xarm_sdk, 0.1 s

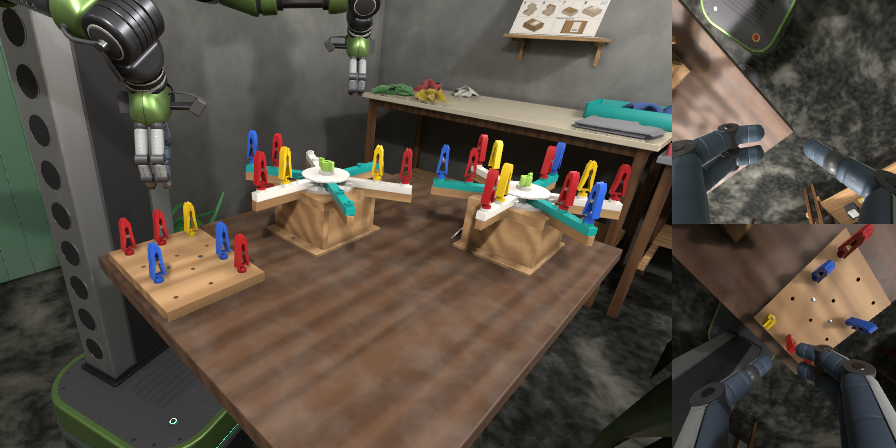R 220 -132 122, 2 0 -100, 58 -81 1, 26, tips 0 -22 146, 12 21 146, -12 21 147. L 303 441 206, 0 0 -100, -47 88 0, 37, tips 0 28 130, 12 -27 131, -12 -26 131. Base. Camera 770 -590 354, -40 82 -42, 89 46 5
right.set_servo_cartesian([220.1, -131.7, 121.7, 179.3, -0.7, 35.5])
right.set_gripper_position(173)
right.move_thumb(0.0, -21.7, 145.6)
right.move_index(11.5, 21.0, 146.4)
right.move_middle(-11.5, 21.1, 146.6)
left.set_servo_cartesian([302.6, 440.6, 206.1, 180.0, 0.0, -152.2])
left.set_gripper_position(252)
left.move_thumb(0.0, 27.9, 129.6)
left.move_index(11.5, -26.9, 130.9)
left.move_middle(-11.5, -26.5, 130.9)
base.move(0.0, 0.0, 0.0)

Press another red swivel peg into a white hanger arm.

right.set_servo_cartesian([214.6, -152.6, 81.5, 180.1, 0.0, 42.5])
right.set_gripper_position(171)
right.move_thumb(0.0, -21.6, 145.6)
right.move_index(11.5, 20.9, 146.5)
right.move_middle(-11.5, 21.2, 146.6)
left.set_servo_cartesian([302.9, 440.6, 205.9, 180.0, -0.1, -152.2])
left.set_gripper_position(254)
left.move_thumb(0.0, 27.7, 129.7)
left.move_index(11.5, -27.2, 130.8)
left.move_middle(-11.5, -26.5, 130.8)
base.move(0.0, -0.1, 0.0)
